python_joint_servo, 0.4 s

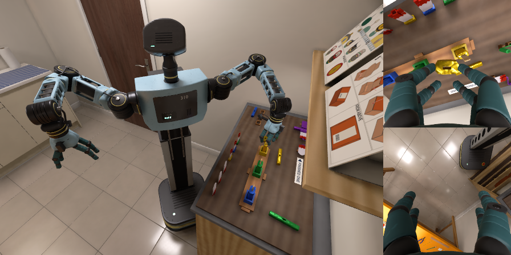R joints 63 135 -48 135 -61 92 98, 223 -430 1196, 0 0 -100, 0 100 0, 112, tips 19 -66 131, 19 66 131, -19 66 131, -19 -66 131. L joints 73 121 -85 133 -90 77 125, 256 447 1045, 0 0 -100, -38 92 0, 38, tips 19 27 131, 19 -28 132, -19 -19 130, -19 19 130. Torso joints 809. Base. Camera 776 -111 1725, -73 19 -66, 29 96 -3
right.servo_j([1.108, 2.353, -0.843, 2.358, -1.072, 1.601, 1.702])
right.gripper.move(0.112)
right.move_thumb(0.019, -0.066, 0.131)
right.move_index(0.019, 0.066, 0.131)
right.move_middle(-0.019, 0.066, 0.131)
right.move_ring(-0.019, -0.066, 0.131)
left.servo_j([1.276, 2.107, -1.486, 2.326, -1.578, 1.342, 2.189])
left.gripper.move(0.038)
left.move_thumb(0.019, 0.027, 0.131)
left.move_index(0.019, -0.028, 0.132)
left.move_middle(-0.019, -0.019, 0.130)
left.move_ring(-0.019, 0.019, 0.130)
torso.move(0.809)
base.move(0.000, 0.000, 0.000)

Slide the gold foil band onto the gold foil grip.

left.servo_j([1.265, 2.145, -1.494, 2.308, -1.576, 1.329, 2.263])
left.gripper.move(0.023)
left.move_thumb(0.019, 0.020, 0.130)
left.move_index(0.019, -0.016, 0.129)
left.move_middle(-0.019, -0.016, 0.129)
left.move_ring(-0.019, 0.016, 0.129)
